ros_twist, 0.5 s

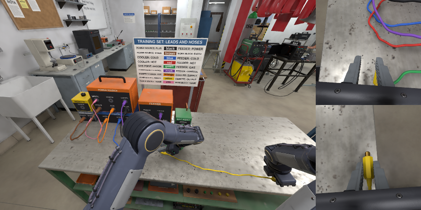R 343 -525 86, 0 -45 -89, -100 0 0, 17. L 446 28 102, 10 70 -71, 99 -15 -1, 26. Base. Camera 59 7 689, 80 8 -59, 10 -100 0

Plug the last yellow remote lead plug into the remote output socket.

right_twist: {linear: {x: 0.000, y: 0.000, z: 0.000}, angular: {x: 0.00, y: 0.00, z: 0.00}}
right_gripper: {position: 0.000}
left_twist: {linear: {x: 0.045, y: -0.003, z: -0.060}, angular: {x: 0.00, y: 0.00, z: 0.00}}
left_gripper: {position: 0.026}
cmd_vel: {linear: {x: 0.000, y: 0.000}, angular: {z: 0.000}}
